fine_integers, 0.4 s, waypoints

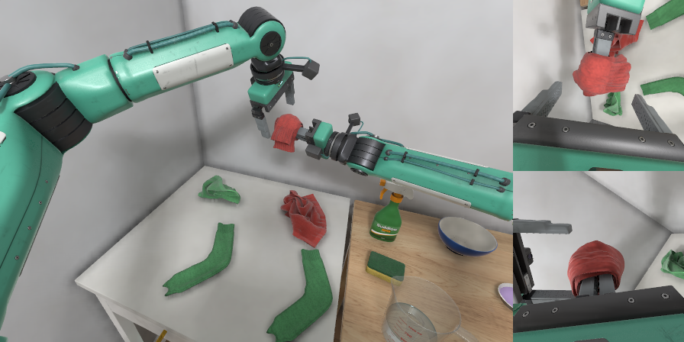R 752 64 1154, 41 91 7, 61 -22 -76, 4. L 728 87 1196, 46 -13 -88, -79 39 -47, 110. Base. Head 12 32. Camera 144 19 1403, 83 18 -53, 21 -98 0
75206,6415,115368,-15555,-2158,-9011,412,72841,8747,119581,-14854,23291,-5284,10965,0,0,0,2100,5588

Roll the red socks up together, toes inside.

75211,6389,115370,-15552,-2143,-9000,441,73012,8316,118589,-14847,23300,-5276,10965,2,-2,-3,2100,5590
